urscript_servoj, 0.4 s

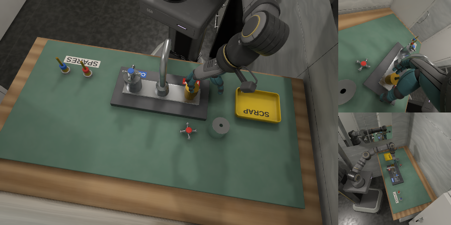R joints 106 -68 104 50 41 96 97, 456 339 144, -6 23 -97, 29 -93 -24, 65, tips 13 0 105, 20 78 106, 5 78 106. Torso joints 482. Base. Camera 752 372 616, -35 -16 -92, -53 85 5
servoj([1.8490, -1.1856, 1.8101, 0.8733, 0.7219, 1.6828, 1.6857])
rq_move(49)
set_thumb([0.013, 0.000, 0.105])
set_index([0.020, 0.078, 0.106])
set_middle([0.005, 0.078, 0.106])
set_torso([0.482])
set_base([0.000, 0.000, 0.0000])

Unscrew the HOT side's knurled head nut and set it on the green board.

servoj([1.8089, -1.1443, 1.7892, 1.1265, 0.8683, 1.7626, 2.2632])
rq_move(48)
set_base([0.000, 0.000, -0.0006])
